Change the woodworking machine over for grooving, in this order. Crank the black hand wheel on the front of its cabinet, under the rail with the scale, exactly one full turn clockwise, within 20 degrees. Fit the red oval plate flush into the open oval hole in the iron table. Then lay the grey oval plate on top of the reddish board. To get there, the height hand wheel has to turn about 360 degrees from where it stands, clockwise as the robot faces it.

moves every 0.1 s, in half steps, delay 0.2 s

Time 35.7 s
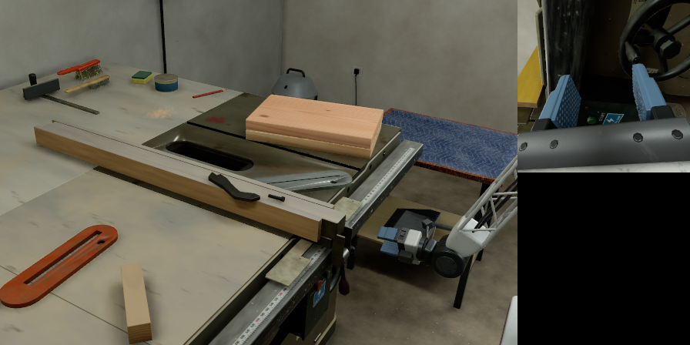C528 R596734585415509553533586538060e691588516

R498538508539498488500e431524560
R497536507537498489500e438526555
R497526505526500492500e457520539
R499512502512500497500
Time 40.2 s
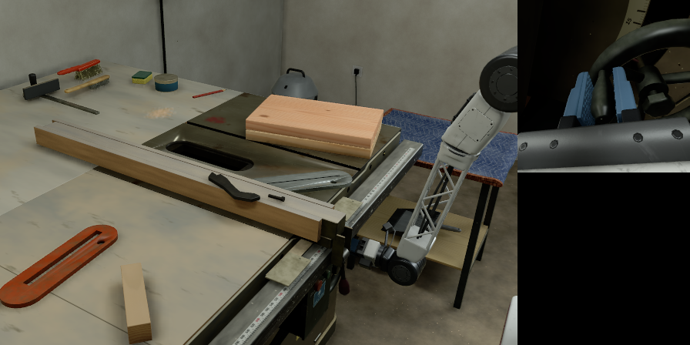C528 R574748605414500552529582549023e650599552

R530544548456502523500
R528554543456502523500
R523562535457500526500
R518568527457500526500
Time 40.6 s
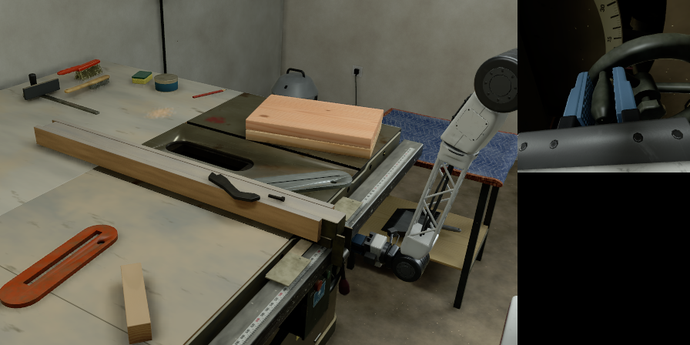C528 R580754614415499552512597520023e650604561

R514574518456500523500
R507578508456500521500
R501580498456500521506
R495578487458498522505
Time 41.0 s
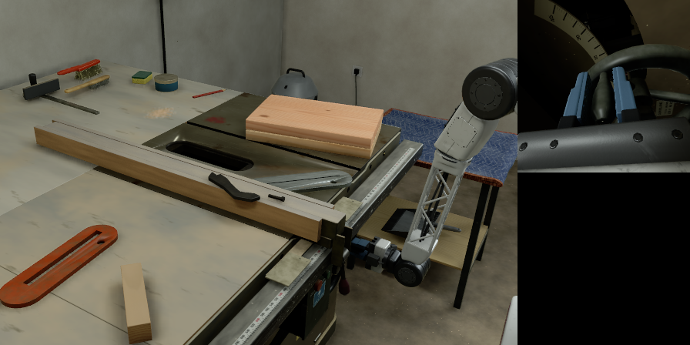C528 R584765621415499553490599487023e647614571

R489574477457498524500
R484570468457498524500
R481564462456498523500
R475558455457498524500
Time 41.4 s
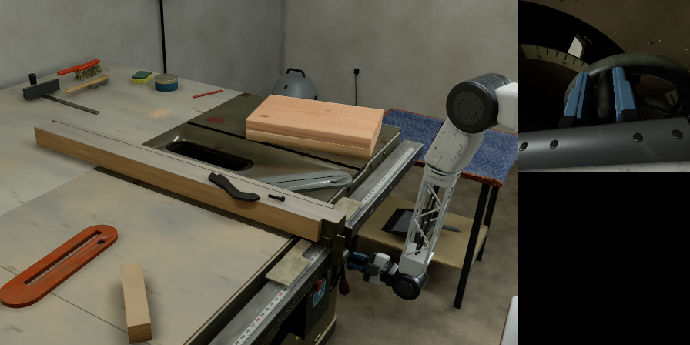C528 R584779620415499553472586457023e641626576

R473552449457498524500
R469542445457498524500e445536485
R468532442459498525500e433526492
R466522441459498525500e434518486
